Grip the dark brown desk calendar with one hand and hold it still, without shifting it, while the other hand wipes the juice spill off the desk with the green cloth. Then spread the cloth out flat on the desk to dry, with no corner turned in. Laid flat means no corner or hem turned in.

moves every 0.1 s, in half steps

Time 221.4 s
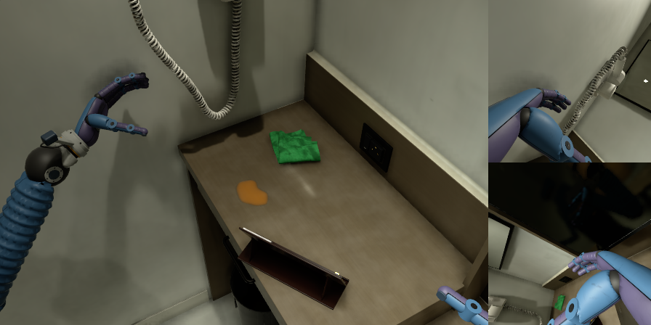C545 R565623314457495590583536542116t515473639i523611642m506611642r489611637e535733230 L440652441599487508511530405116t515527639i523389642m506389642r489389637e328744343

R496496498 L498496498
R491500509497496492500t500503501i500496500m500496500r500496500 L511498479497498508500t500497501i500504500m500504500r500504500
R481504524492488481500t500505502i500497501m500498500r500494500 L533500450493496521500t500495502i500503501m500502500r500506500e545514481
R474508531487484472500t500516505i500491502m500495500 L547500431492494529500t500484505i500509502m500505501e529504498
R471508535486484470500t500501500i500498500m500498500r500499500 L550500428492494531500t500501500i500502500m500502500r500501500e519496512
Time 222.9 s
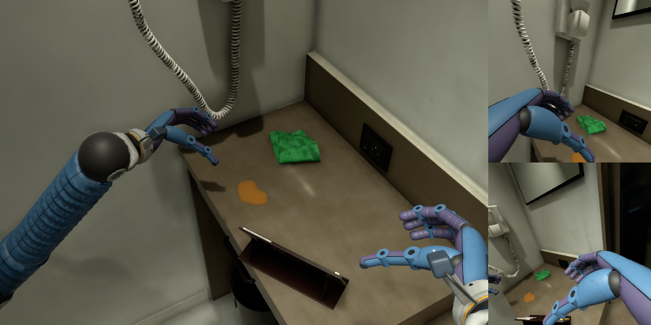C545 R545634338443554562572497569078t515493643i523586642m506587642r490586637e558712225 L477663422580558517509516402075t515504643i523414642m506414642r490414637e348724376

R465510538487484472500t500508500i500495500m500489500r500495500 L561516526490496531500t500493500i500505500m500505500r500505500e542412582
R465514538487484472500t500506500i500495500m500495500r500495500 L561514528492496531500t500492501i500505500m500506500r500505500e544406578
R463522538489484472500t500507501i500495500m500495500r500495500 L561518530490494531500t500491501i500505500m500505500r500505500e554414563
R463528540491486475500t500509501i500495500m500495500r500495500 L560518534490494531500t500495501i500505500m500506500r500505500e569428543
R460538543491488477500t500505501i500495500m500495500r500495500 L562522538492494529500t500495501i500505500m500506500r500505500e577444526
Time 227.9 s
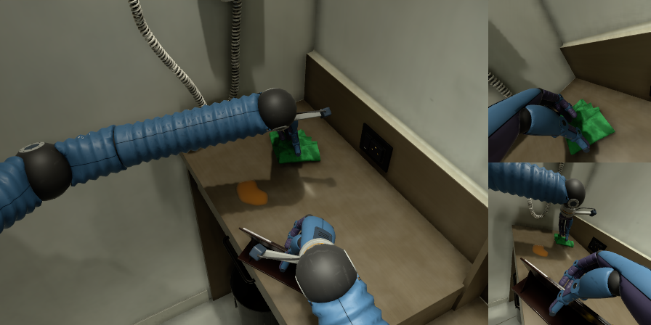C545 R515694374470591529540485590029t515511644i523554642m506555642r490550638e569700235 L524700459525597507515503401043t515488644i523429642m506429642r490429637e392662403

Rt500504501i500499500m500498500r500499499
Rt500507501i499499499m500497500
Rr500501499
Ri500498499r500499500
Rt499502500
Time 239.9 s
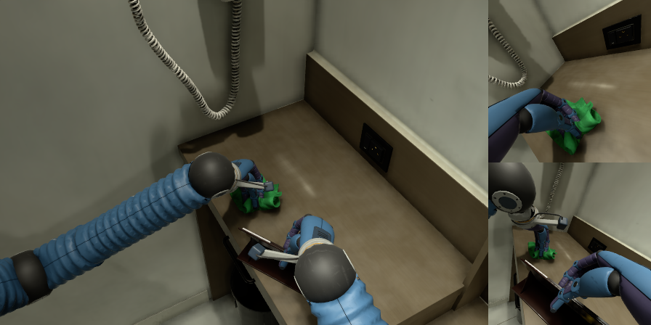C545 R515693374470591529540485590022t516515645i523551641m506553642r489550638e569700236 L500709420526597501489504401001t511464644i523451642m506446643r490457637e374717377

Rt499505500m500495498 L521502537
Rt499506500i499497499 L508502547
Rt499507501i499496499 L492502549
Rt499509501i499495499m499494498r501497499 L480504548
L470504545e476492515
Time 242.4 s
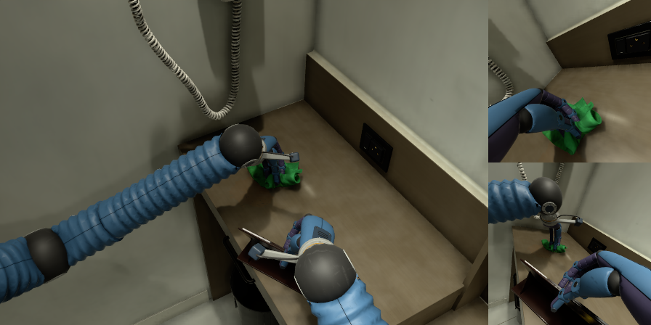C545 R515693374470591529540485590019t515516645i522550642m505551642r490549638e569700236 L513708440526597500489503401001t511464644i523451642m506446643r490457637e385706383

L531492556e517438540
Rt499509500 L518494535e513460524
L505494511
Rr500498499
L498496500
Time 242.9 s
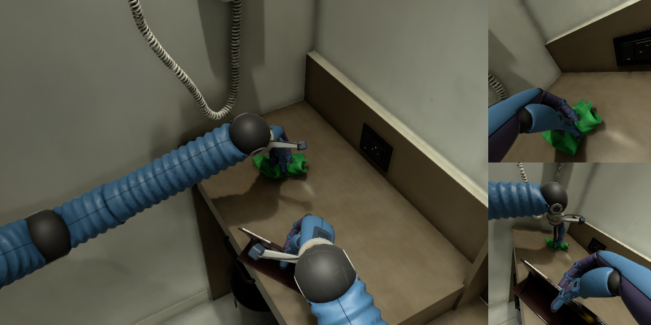C545 R515693374470591529541485590019t515516645i522550642m505551642r490550638e569700236 L517708446526597501489503401001t511464644i523451642m506446643r490457637e387697389

hold
L495496495
L482498480
L468500464
R496500499 L461502457
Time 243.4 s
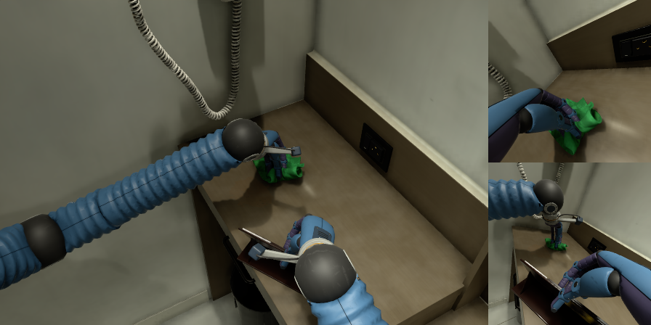C545 R515693374470591529541485590019t515516645i522550642m505551642r490550638e569700236 L513708441526596501490504401001t511464644i523451642m506446643r490457637e383700388

L461502455
L463502457e470522494
L463504457e470520494
L461504457e471522492
L461506457e471524490
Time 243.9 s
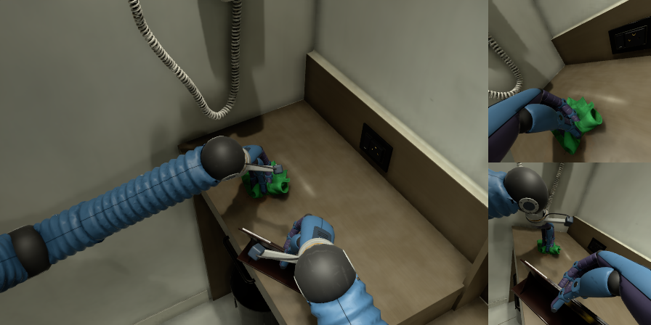C545 R515693374470591529541484590019t515516645i522550642m505551642r490550638e569700236 L504709431527596501489504401001t511464644i523451642m506446643r490457637e374707386

L463508457
L468508466
L484508498
L494508528
L483508540
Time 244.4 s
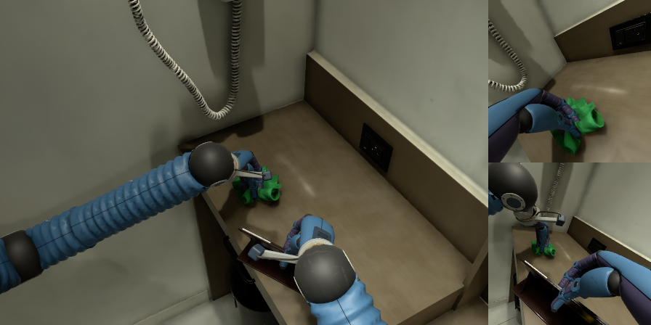C545 R515693374470591529541484590019t515517645i522550642m505552643r490550638e569700236 L498709428526596501489504401001t511464644i523451642m506446643r490457636e369710386

L466508532
L459508507
L464508481e472510496
L485508462
L506508452
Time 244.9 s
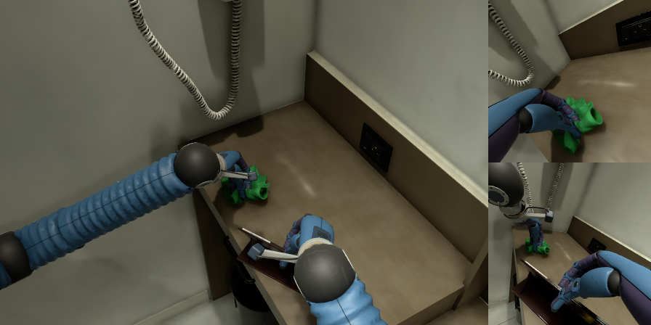C545 R515693374470591529541484590019t515517645i522550642m505552643r490550638e569700236 L492709426527596502490504401001t511464644i523450642m506445643r490456637e363711386

L528508453
L541508467
L546506490
L540508515
L525508538e521484509
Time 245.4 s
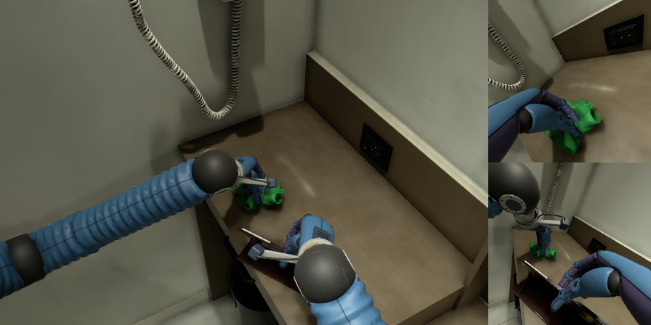C545 R515693374470591529541484590019t515517645i522550642m505552643r490550638e569700236 L501709423526597501489504401001t511464644i523451642m506446643r490457636e371711384

L506506549
L485508553
L471506551
L458508541
Rt500509501i499495498r500498499 L452508526
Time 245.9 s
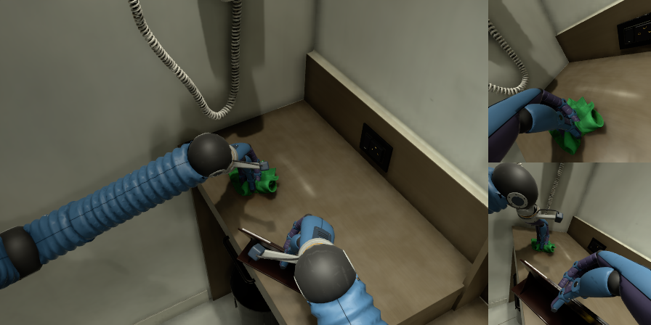C545 R515693374470591529541484590019t515517645i522550642m505552643r490550638e569700236 L496709434526596501489504401001t511464644i523451642m506446643r490457636e368708387

L451508504
R498498500 L456508482e462512497
L471508462
L485508456
L496508467
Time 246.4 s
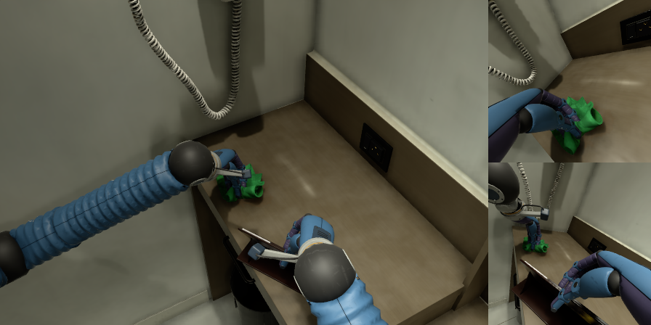C545 R515693374470591529540485590019t515517645i522550642m505551642r490550638e569700236 L489709428527596502489505401001t511464644i523450642m506445643r490456637e360711386

hold
hold
hold
R498500500 L509508477
L520508456
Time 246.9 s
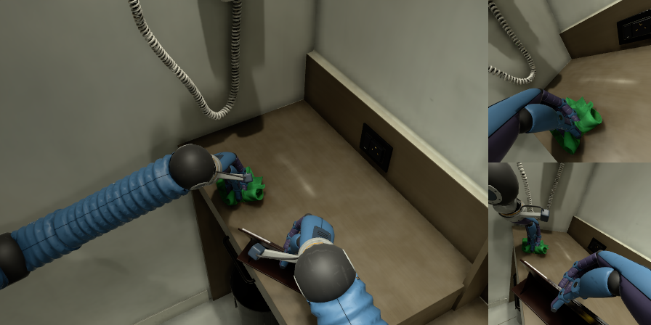C545 R515693374470591529541485590019t515517645i522550641m505551642r490550638e569700235 L490709425526596502489504401001t511464644i523451642m506445643r490456637e361712385

L532508452
L541508461
L547508478e543496493
L549508496
L540508521
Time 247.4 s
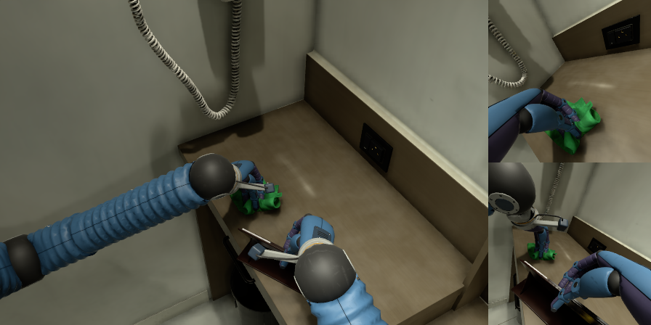C545 R515693374470591529541485590019t515517645i522550642m505551642r490550638e569700236 L500709419526597501489504401001t511464644i523451642m506446643r490457636e370711384

L527508540
L510508552
L493506554
L477506554e480492514
L466508548e470494514
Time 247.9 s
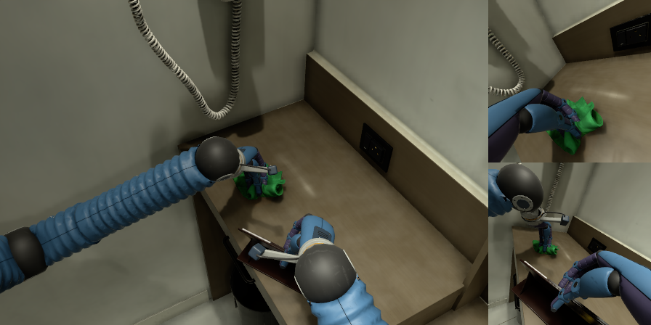C545 R515693374470591529541485590019t515517645i522550641m505551642r490550638e569700236 L500709431526597501489504401001t511464644i523451642m506446643r490457636e372708386

Rr500499500 L455508537
L449508520
R498500498 L450508498
L459508477
Rt500507500i500497499 L473508460
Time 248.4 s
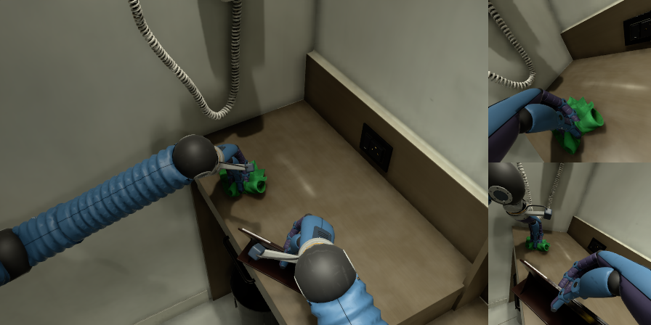C545 R515693374470591529541485590019t515517645i522550642m505551642r490550638e569700236 L489709432527596501489504401001t511464644i523451642m507445643r490457637e362710387

Rt500504499i500499499m501496498r500498499 L490508450
L507508444e510512487
R498498500 L521508446r500504498
L534508454
L543508463
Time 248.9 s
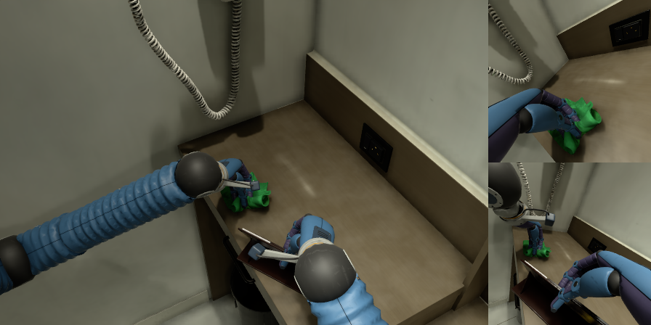C545 R515693374470591529540485590020t515516644i522550641m507552643r490550638e569700235 L494709420526596502490505401001t511464644i523451642m506446643r490457637e364712384

L548506484
L552506507
R496500499 L546504532e541480507
L542502550e535474512
L539502559e535472510
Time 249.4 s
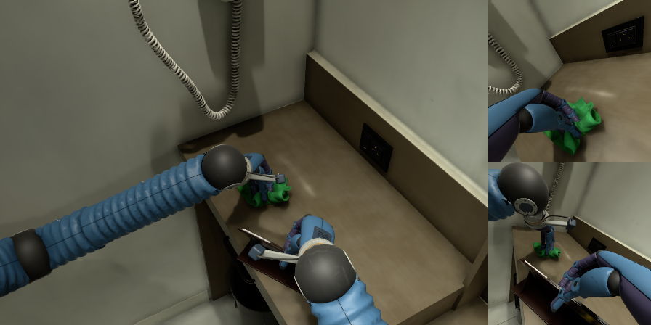C545 R515693374470591529540485590020t515516644i522550641m507552643r490550638e569700236 L504709424526597501490504401001t511464644i523451642m506446643r490457636e375708385

L537500561e537472509
L537498561e537472509
L537498561e539470509
R498498500 L537496561
L533494557
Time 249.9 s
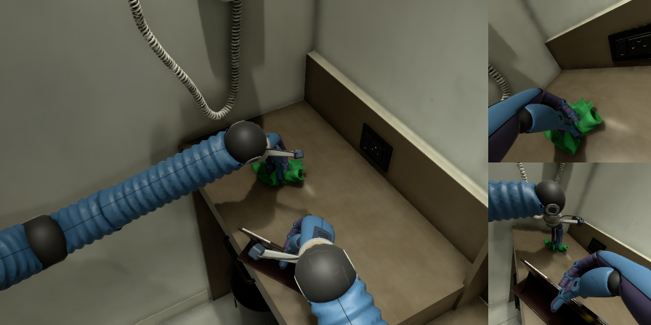C545 R515693374470591529540485590020t515516644i522550641m507552643r490550638e569700236 L515708442526597500489503401001t511464644i523451642m506446643r490457636e384700388

L522496535
hold
hold
L498496500
L496498498
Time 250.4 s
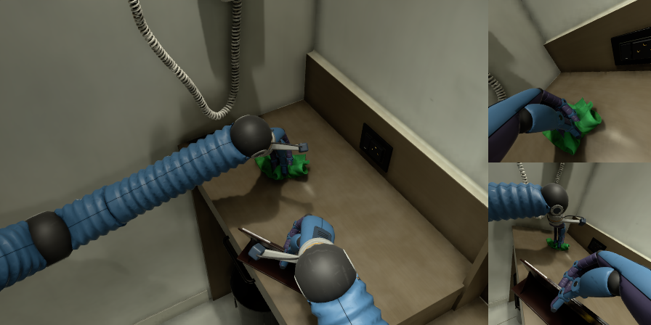C545 R515693374470591529540485590020t516516644i522550641m507552643r490550638e569700236 L517708445526597501489503401001t511464644i523451642m506446643r490457636e387698388

L482498480
L469500460
L462504451e469526494
L462504451
L462504451
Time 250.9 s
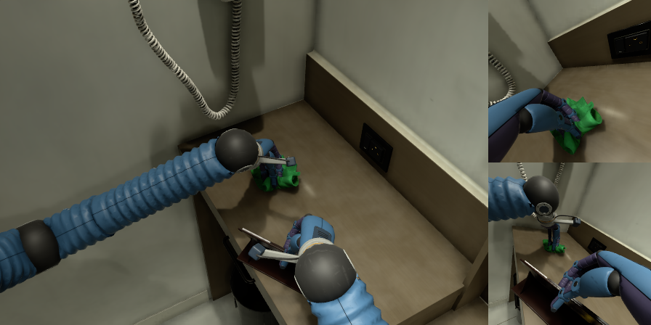C545 R515693374470591529540485590020t516516644i522550641m507552643r490550638e569700236 L510709435527596501489504401001t511464644i523451642m506445643r490456637e380703387

Ri500499501r500497499 L464506451
L464506449
L464508451
L472508464
L482510482e488508497
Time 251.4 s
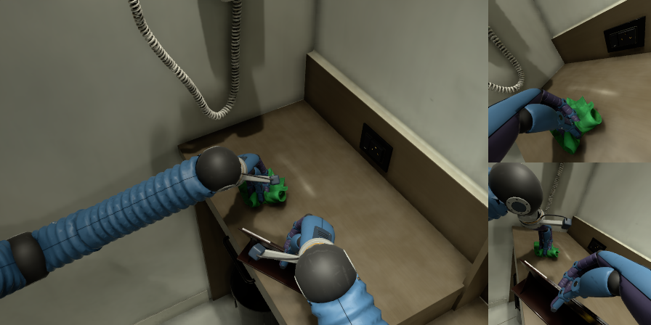C545 R515693374470591529540485590020t516516644i522550642m507552643r489550639e569700236 L502709424527596502489505401001t511464644i523451642m507445643r490456637e373710384

L483510510e487498504
L476510529
L463510521
L458510499
L471510472
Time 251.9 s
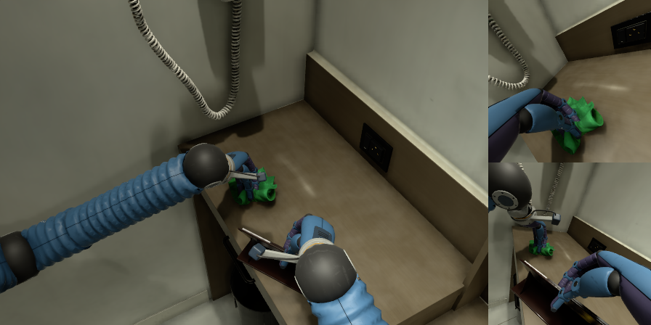C545 R515693374470591529540485590020t516516644i522550642m507552643r489550639e569700236 L495709426527596501489504401001t511464644i523451642m507445643r490456637e367710385

L493510457
L522510456
L542508467e541498491
R498500500t498505501i500499499m499495498 L547508496
L539510523
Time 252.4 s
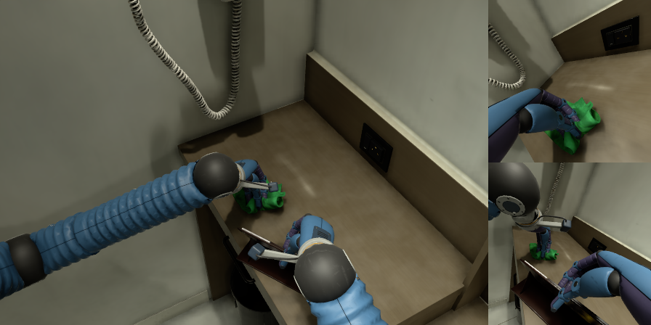C545 R515693374470591529540485590020t515516645i523550642m506552643r489550639e569700236 L502709420526597501489504401001t511464644i523451642m506446643r490457636e372711384

L519508545
L495508554
L472510549
Rt499507500i500498499m500495497r500496498 L457510537e462502511
L448510516
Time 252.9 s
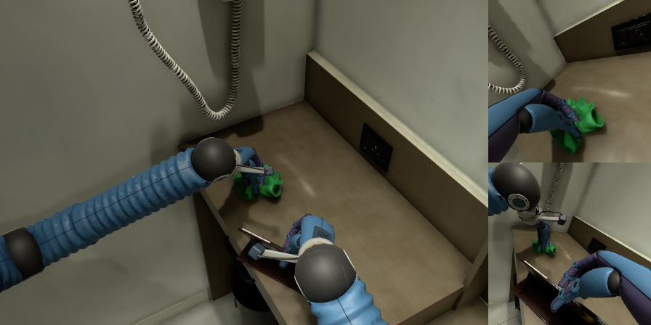C545 R515693374470591529540485590019t515516645i523550641m506551642r489549638e569700236 L498709431526596501489504401001t511464644i523451642m507446643r490457636e370708386

Rt499509500i499497499m500494497 L446510493
R498498498 L462510467
L480510449
L503510444
L521510446
